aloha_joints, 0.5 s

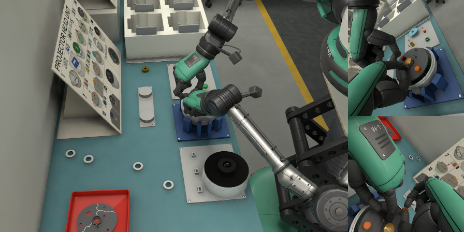R joints 83 34 -82 111 51 -69 51, 495 13 909, 0 0 -100, 88 48 0, 1, tips 18 35 106, 19 56 108, 6 45 62, -10 43 56, -22 42 51. L joints 37 41 -32 117 67 -72 -19, 455 82 885, 6 -8 -99, -42 90 -10, 0, tips 33 -78 95, 29 -111 121, 5 -40 64, -10 -37 59, -22 -38 55. Torso joints 231. Base. Camera 502 860 1672, 3 -71 -71, -100 -4 0
[0.637, 0.723, -0.563, 2.049, 1.165, -1.255, -0.328, 0.00, 0.033, -0.078, 0.095, 0.029, -0.111, 0.121, 0.005, -0.040, 0.064, -0.010, -0.037, 0.059, -0.022, -0.038, 0.055, 1.449, 0.595, -1.422, 1.932, 0.883, -1.209, 0.885, 0.01, 0.018, 0.035, 0.106, 0.019, 0.056, 0.108, 0.006, 0.045, 0.062, -0.010, 0.043, 0.056, -0.022, 0.042, 0.051, 0.231, 0.000, 0.000, 0.000]

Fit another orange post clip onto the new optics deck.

[0.656, 0.711, -0.595, 2.033, 1.135, -1.286, -0.316, 0.00, 0.033, -0.078, 0.095, 0.028, -0.101, 0.124, 0.005, -0.040, 0.065, -0.010, -0.038, 0.059, -0.022, -0.038, 0.055, 1.420, 0.601, -1.437, 1.917, 0.855, -1.177, 0.878, 0.00, 0.019, 0.043, 0.102, 0.020, 0.048, 0.103, 0.006, 0.045, 0.062, -0.010, 0.043, 0.056, -0.022, 0.042, 0.051, 0.230, 0.000, 0.000, 0.000]
